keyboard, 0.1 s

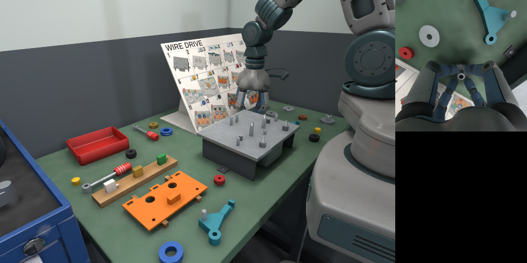R 178 332 783, 0 100 0, -78 0 -62, 28, tips 0 -24 157, 24 0 157, 0 24 157, -24 0 157. Base. Camera 364, -1 45 89, 100 1 0

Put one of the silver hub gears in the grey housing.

> x8
